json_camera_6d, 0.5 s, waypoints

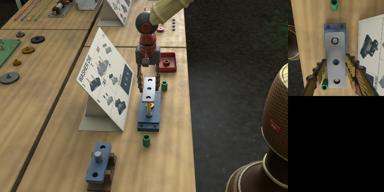R 21 -42 1187, 4 77 64, -100 -2 9, 50. Camera 874, -3 -77 -64
{"arm": {"position": [0.021, -0.042, 1.187], "rotation": [-0.079, 0.637, -0.767, -0.996, -0.020, 0.085], "gripper": 0.050}}

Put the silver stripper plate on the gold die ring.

{"arm": {"position": [0.023, -0.003, 1.219], "rotation": [-0.078, 0.637, -0.767, -0.996, -0.021, 0.084], "gripper": 0.038}}
